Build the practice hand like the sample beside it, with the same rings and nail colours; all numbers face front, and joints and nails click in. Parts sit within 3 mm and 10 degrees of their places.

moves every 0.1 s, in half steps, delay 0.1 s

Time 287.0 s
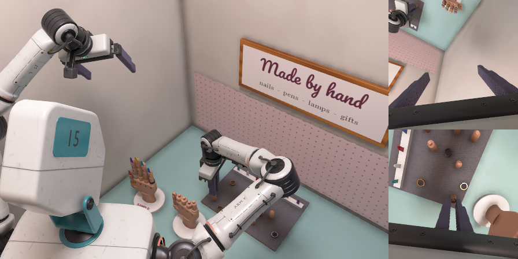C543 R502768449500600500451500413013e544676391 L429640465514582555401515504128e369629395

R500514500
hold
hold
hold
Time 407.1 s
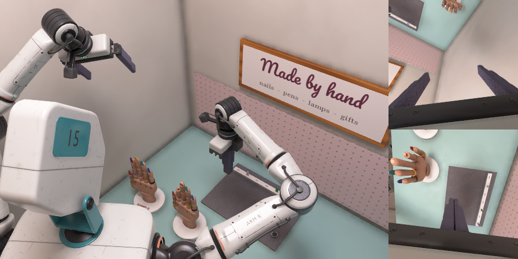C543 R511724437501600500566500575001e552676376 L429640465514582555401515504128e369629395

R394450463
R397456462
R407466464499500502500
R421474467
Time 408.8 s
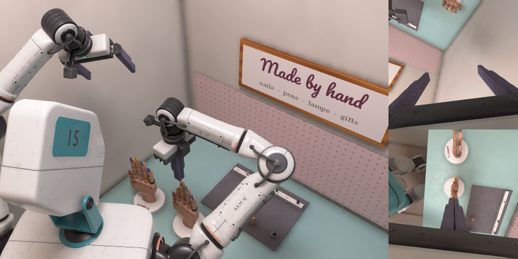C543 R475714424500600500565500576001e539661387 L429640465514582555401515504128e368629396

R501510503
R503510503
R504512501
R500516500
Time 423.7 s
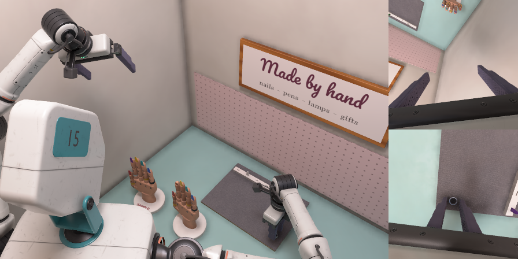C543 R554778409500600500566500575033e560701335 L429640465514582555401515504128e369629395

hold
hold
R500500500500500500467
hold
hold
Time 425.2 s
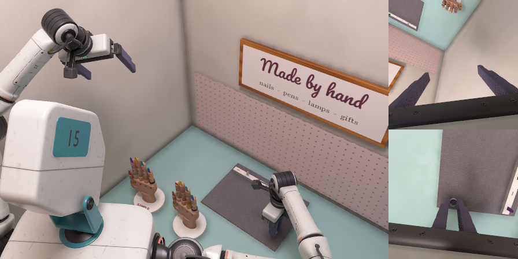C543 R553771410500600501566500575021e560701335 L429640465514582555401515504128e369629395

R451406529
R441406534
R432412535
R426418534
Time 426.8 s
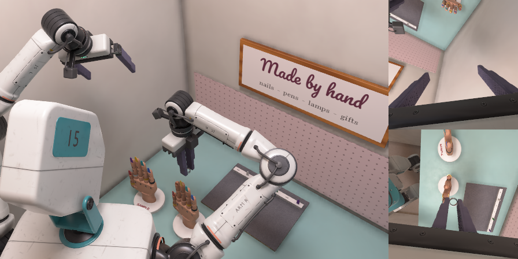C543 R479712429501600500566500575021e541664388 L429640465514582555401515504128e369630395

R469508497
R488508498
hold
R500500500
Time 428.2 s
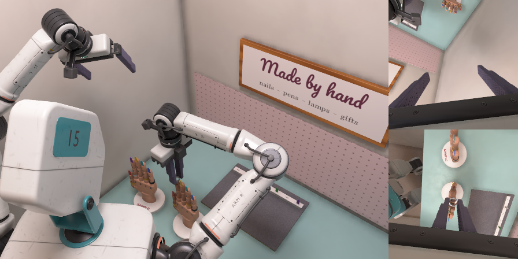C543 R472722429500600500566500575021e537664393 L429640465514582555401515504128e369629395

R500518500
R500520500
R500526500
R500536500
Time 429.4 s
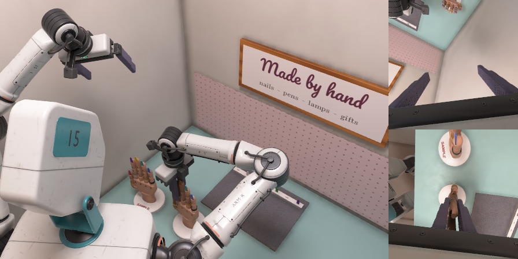C543 R472744428500600500566500575021e539672395 L429640465514582555401515504128e369629395

hold
R500500500
hold
R499500502
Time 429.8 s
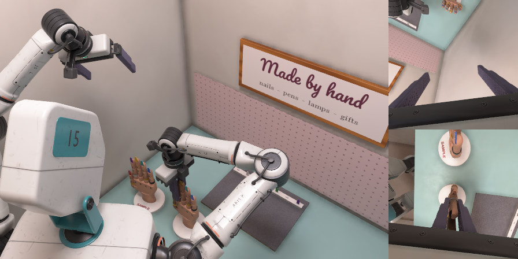C543 R472744428500600500566500575021e539672395 L429640465514582555401515504128e369629395

hold
R500500500
hold
hold
hold
R500500500500500500510
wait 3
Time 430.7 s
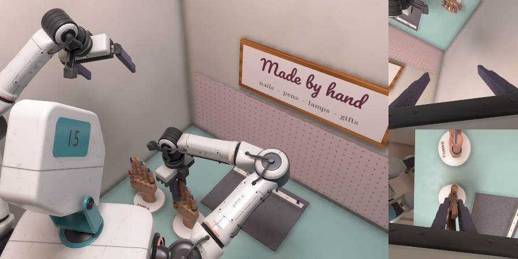C543 R472744428500600500566500575031e539672395 L429640465514582555401515504128e369629395

hold
R499492502
R497482503
R497458501
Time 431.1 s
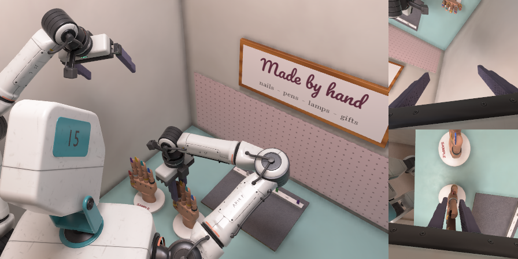C543 R472743428500600500566500575031e539672395 L429640465514582555401515504128e369629395

R500428500
R500406500
R500396500500500500485
R506406502e488462487
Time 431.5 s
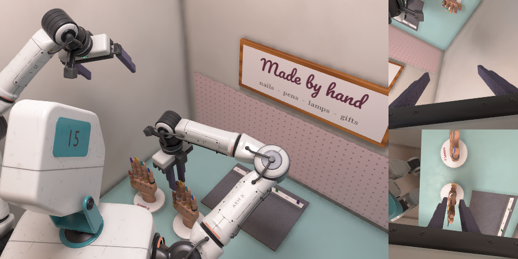C543 R472725429500600500566500575031e538667393 L429640465514582555401515504128e369629395

R515430506e492470486
R538460512
R566488518
R587514524
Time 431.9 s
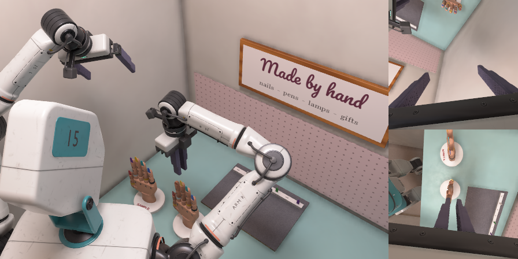C543 R478712430499600500566500575016e538662390 L429640465514582555401515504128e369629395

R601536526
R608548525
R609554523e539540459
R607558522501498498500
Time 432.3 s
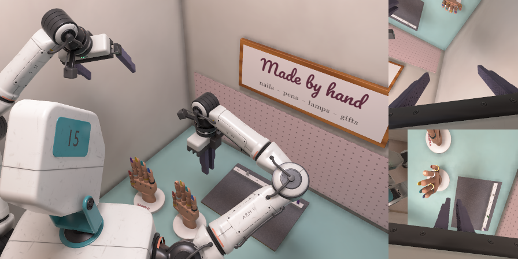C543 R501720436499600500566501575016e548671382 L429640465514582555401515504128e368629395

R604560519
R603562516
R603562515
R604562513
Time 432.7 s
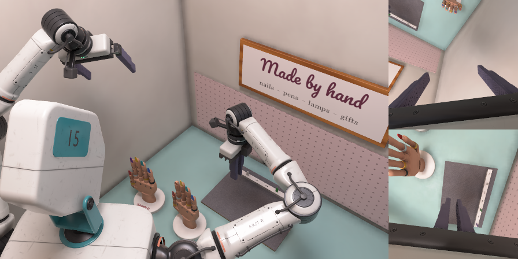C543 R524734440499600500565501576016e554680373 L429640465514582555401515504128e369629395

R604564508501498498500
R604564506
R604562506
R605560504e504512489
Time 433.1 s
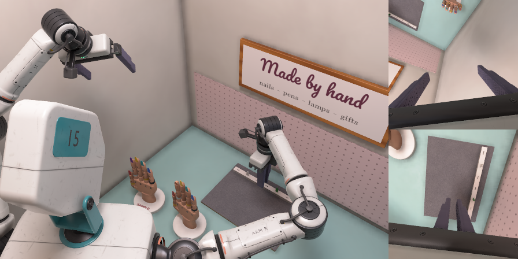C543 R548748441499600500564501577016e558688368 L429640465514582555401515504128e369629395

R606558503e501506496
R599550502
R590542499
R568528500
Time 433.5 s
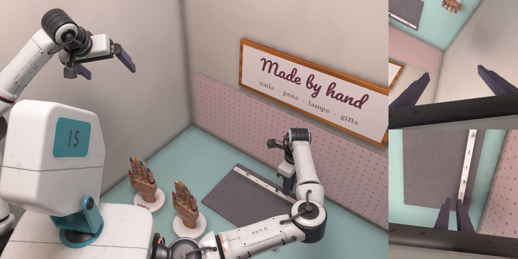C543 R571761441499600500564501577016e558690367 L429640465514582555401515504128e369630395

R544514501
R522506504
R506502502
hold
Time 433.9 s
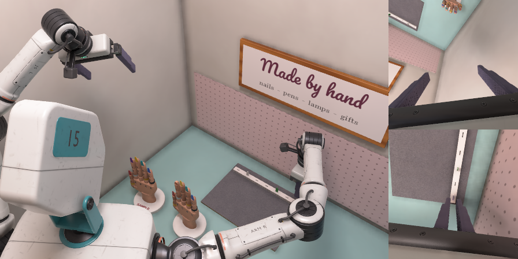C543 R580764441500600500564500577016e558691369 L429640465514582555401515504128e369630395

hold
hold
R500502500
R500508500
R500518500
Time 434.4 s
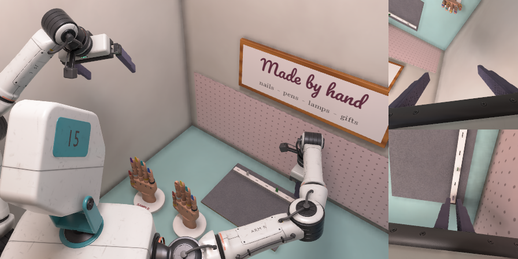C543 R579764441500600500564500577016e558691369 L429640465514582555401515504128e369630395

R500534500
R498544499
R500538500
R500524500
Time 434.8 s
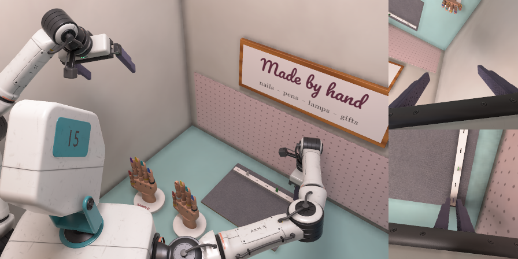C543 R579771441500600500564500577016e558693369 L429640465514582555401515504128e369630395

R500512500
hold
hold
R500498500500500500484
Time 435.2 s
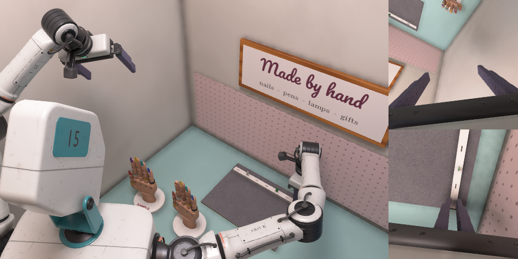C543 R579774441500600500564500577016e558694370 L429640465514582555401515504128e369630395

hold
R500500500
hold
hold
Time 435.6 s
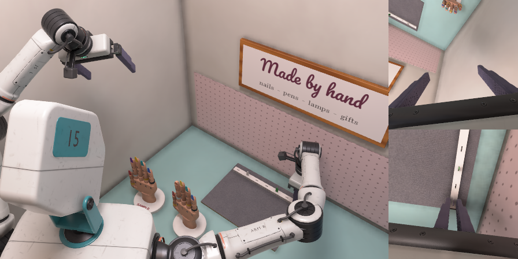C543 R579774441500600500564500577010e558694370 L429640465514582555401515504128e369630395

hold
hold
hold
R500488500
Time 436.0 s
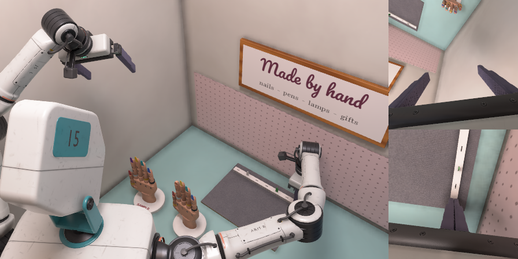C543 R579774441500600500564500577001e558694370 L429640465514582555401515504128e369630395

R498472499
R485448501
R467430503
R444420503
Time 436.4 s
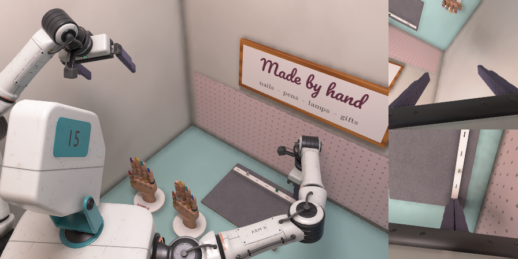C543 R577766441500600500564500577001e558693368 L429640465514582555401515504128e369630395

R423416501
R413418500
R406422500e496474505
R402426500e493470514
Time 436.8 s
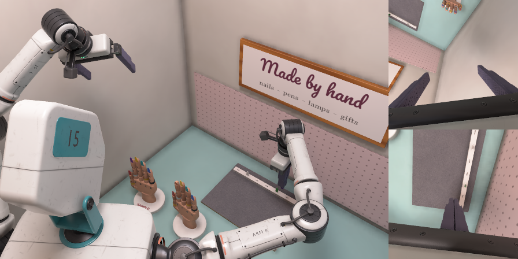C543 R560747441501600501564499577001e558689366 L429640465514582555401515504128e369630395

R401430498499502502500e492474516
R400434495e490476522
R396436492e487470525
R395438489
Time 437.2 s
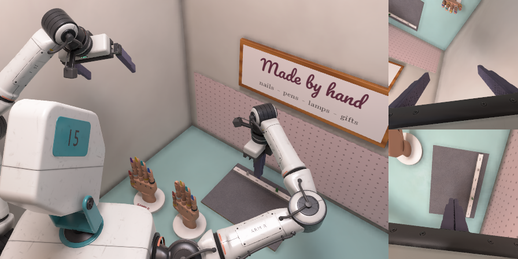C543 R537732441501600501565499576001e557683369 L429640465514582555401515504128e368629396

R395440489
R394442487
R393446484497502501500
R392450482e465454536
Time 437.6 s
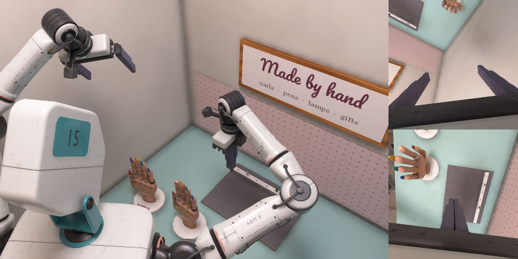C543 R514718438501600501565499576001e552676376 L429640465514582555401515504128e368629396

R391456479e462452535
R389462476e457454535
R388470474
R398486475
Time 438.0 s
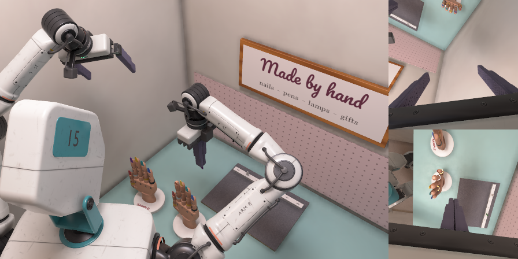C543 R489709433501600500566499575001e543665385 L429640465514582555401515504128e369629395

R417502478
R443514486
R469516491
R487510495
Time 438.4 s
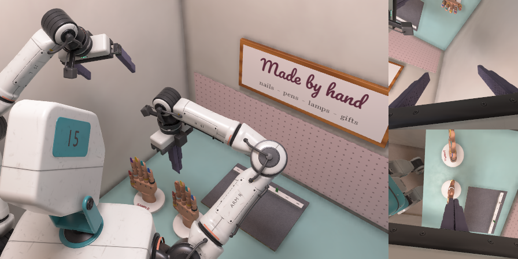C543 R473710429501600500566500575001e535660391 L429640465514582555401515504128e369629395

hold
hold
hold
hold
R496512500
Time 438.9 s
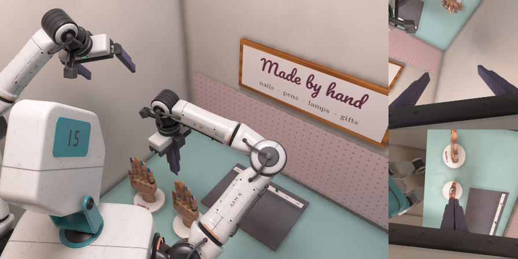C543 R472710429500600500566500575001e535660392 L429640465514582555401515504128e369629395

R492526499
R490536498
R490540498e501506503
R496528499
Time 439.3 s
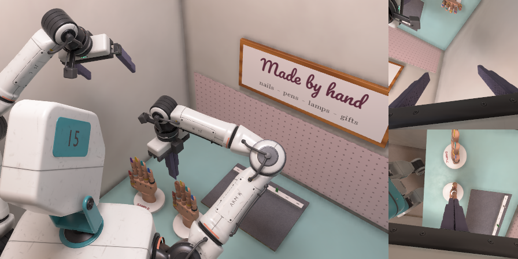C543 R470717428500600500566500575001e535662393 L429640465514582555401515504128e369629395

R500516500
R501512503
R501510503
R501512503
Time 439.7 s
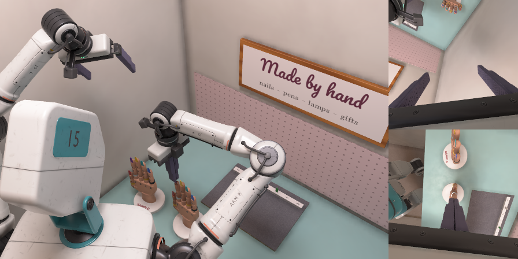C543 R470720429500600500566500575001e535662393 L429640465514582555401515504128e369630395

R502514501
R503520497
R503522497
R501514498
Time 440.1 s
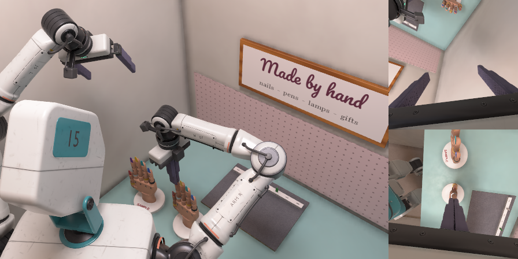C543 R470724428500600500566500575001e536664393 L429640465514582555401515504128e369630395

hold
R502506501
R502500501
hold
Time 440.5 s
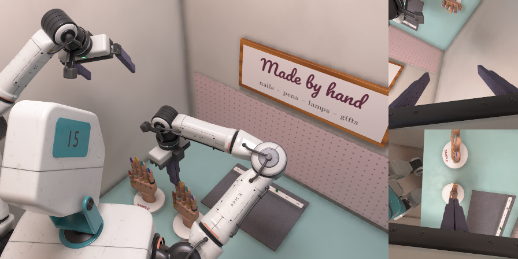C543 R470724428500600500566500575001e536664393 L429640465514582555401515504128e369630395

R500498500
hold
hold
R500498500500500500512
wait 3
